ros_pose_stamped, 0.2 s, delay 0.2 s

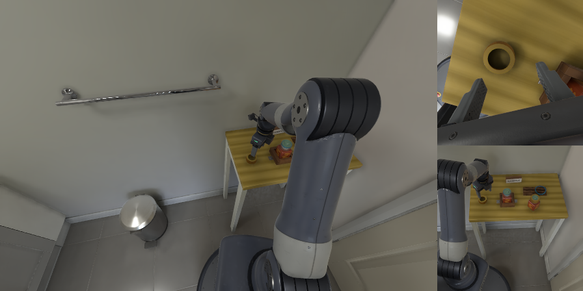R 535 60 84, 5 3 -100, 86 -51 3, 70. Base. Camera 18 166 675, 65 10 -75, 16 -99 0
pose: {position: {x: 0.5354, y: 0.0599, z: 0.0840}, orientation: {x: 0.869, y: 0.494, z: 0.028, w: 0.001}}
gripper: {position: 0.0695}
base: {forward: 0.0000, left: 0.0000, turn_left: 0.000}

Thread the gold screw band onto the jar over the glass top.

pose: {position: {x: 0.5294, y: 0.0802, z: 0.0547}, orientation: {x: 0.822, y: 0.570, z: 0.003, w: 0.004}}
base: {forward: 0.0000, left: 0.0002, turn_left: 0.000}
